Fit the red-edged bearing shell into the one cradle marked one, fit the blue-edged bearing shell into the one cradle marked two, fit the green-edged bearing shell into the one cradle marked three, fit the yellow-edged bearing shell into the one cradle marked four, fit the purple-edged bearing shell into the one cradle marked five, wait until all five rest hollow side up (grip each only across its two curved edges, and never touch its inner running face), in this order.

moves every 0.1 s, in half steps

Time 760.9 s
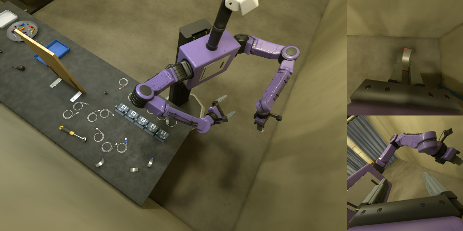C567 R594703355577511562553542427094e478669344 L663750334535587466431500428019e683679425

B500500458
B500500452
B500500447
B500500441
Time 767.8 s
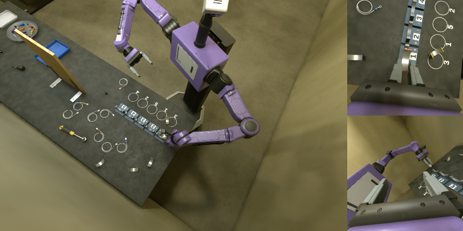C567 R475703405568511428431542441094e457669522 L508758319460588526554500584019e612694317

hold
hold
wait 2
L487512508
L478526516
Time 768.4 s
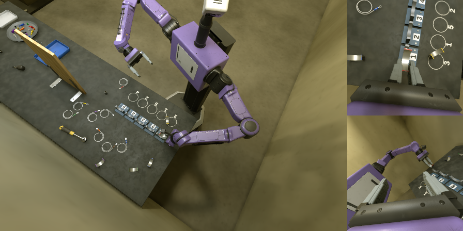C567 R475703405568511428431542441094e457669522 L507758320460588526554500584019e611694317

L473538519500498502500
L476542516500498502500
L486540511
L493534505
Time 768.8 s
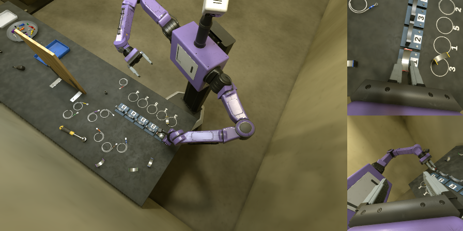C567 R475704405568511428431542441094e457669522 L503767323459588526553500585019e606694315

L498526500
L500518500
L500512500
hold
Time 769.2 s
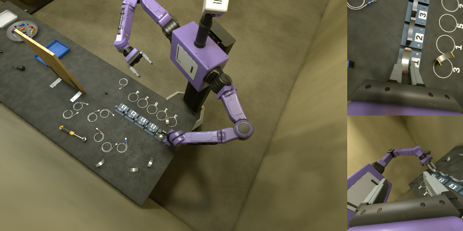C567 R475703405568511428431542441094e457669522 L503770323459587526553500585019e604694314

hold
L500500500500500500535
hold
L500500500
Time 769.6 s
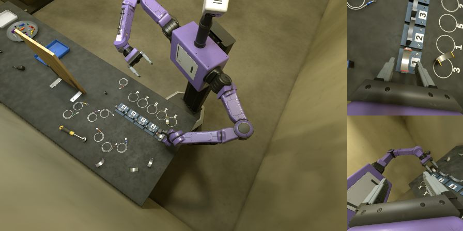C567 R475704405568511428431542441094e457669522 L503770323459587526553500585054e604694314

hold
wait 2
L503480495
L506458489500498500500
L503448481500488500500
